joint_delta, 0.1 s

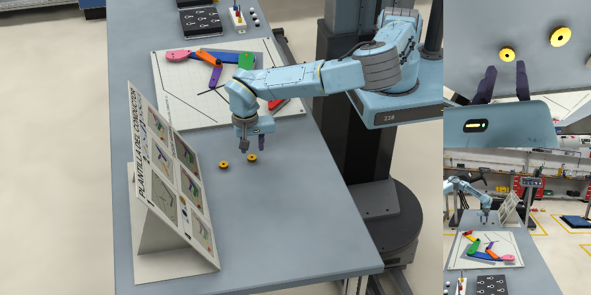R joints 26 73 -72 102 52 83 33, 257 -485 39, 0 0 -100, 0 -100 0, 36. Torso joints 514. Base. Camera 1468 -710 1061, -76 10 -64, 17 98 -5

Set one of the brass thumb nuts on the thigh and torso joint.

R497516508491517495511500 B500500500
